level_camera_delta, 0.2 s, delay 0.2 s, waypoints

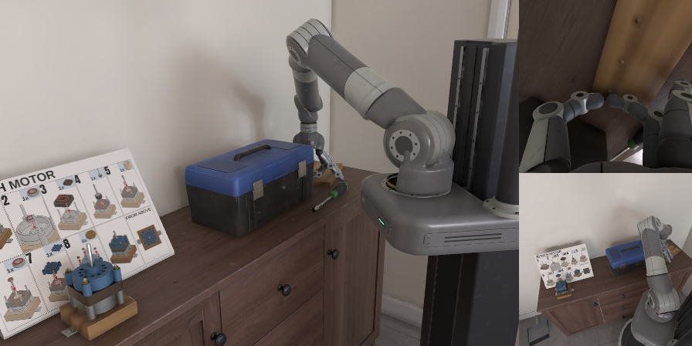R 162 529 1543, 0 100 0, 100 0 -9, 3, tips 0 -15 158, 30 116 165, 0 11 160, -30 118 163. Base. Camera 555, -1 31 95, 100 3 0

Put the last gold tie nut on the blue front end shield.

R500471500500502500497t500504498i500495504m500492496r500489507 B500500500
